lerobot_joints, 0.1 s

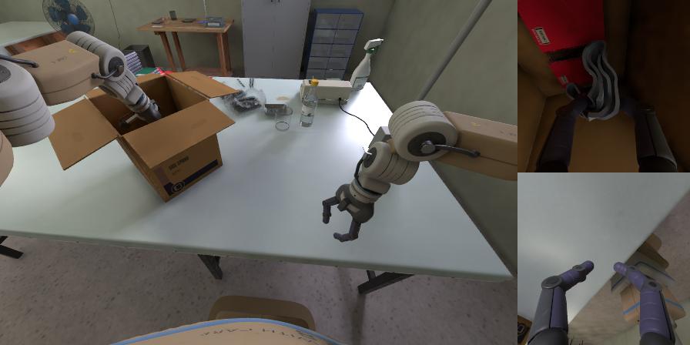R joints 88 31 -87 109 -84 3 -41, 347 -171 829, -8 16 -98, -88 -47 0, 29, tips 0 -23 146, 0 23 146. L joints 102 25 -114 35 -60 18 -25, 636 385 899, 40 -5 -91, 64 73 24, 5, tips 0 11 147, 0 -11 147. Torso joints 435. Head 5 48. Camera 107 8 1302, 66 6 -75, 9 -100 0
{"right_j1.pos": 87.7, "right_j2.pos": 31.0, "right_j3.pos": -87.0, "right_j4.pos": 108.6, "right_j5.pos": -83.9, "right_j6.pos": 2.6, "right_j7.pos": -40.6, "right_grip.pos": 23, "right_thumb_x.pos": 0.0, "right_thumb_y.pos": -23.2, "right_thumb_z.pos": 146.0, "right_index_x.pos": 0.0, "right_index_y.pos": 22.8, "right_index_z.pos": 146.2, "left_j1.pos": 101.8, "left_j2.pos": 24.5, "left_j3.pos": -114.5, "left_j4.pos": 34.8, "left_j5.pos": -59.8, "left_j6.pos": 18.5, "left_j7.pos": -25.1, "left_grip.pos": 4, "left_thumb_x.pos": 0.0, "left_thumb_y.pos": 11.1, "left_thumb_z.pos": 146.6, "left_index_x.pos": 0.0, "left_index_y.pos": -10.8, "left_index_z.pos": 147.5, "t1.pos": 434.8, "pan.pos": 5.1, "tilt.pos": 48.0}

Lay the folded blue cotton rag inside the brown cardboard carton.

{"right_j1.pos": 87.7, "right_j2.pos": 31.0, "right_j3.pos": -87.0, "right_j4.pos": 108.6, "right_j5.pos": -83.9, "right_j6.pos": 2.6, "right_j7.pos": -40.6, "right_grip.pos": 23, "right_thumb_x.pos": 0.0, "right_thumb_y.pos": -23.3, "right_thumb_z.pos": 146.0, "right_index_x.pos": 0.0, "right_index_y.pos": 22.9, "right_index_z.pos": 146.1, "left_j1.pos": 98.2, "left_j2.pos": 23.2, "left_j3.pos": -115.1, "left_j4.pos": 32.4, "left_j5.pos": -57.0, "left_j6.pos": 17.9, "left_j7.pos": -24.9, "left_grip.pos": 0, "left_thumb_x.pos": 0.0, "left_thumb_y.pos": -0.5, "left_thumb_z.pos": 141.6, "left_index_x.pos": 0.0, "left_index_y.pos": 5.1, "left_index_z.pos": 140.4, "t1.pos": 434.8, "pan.pos": 5.1, "tilt.pos": 48.0}
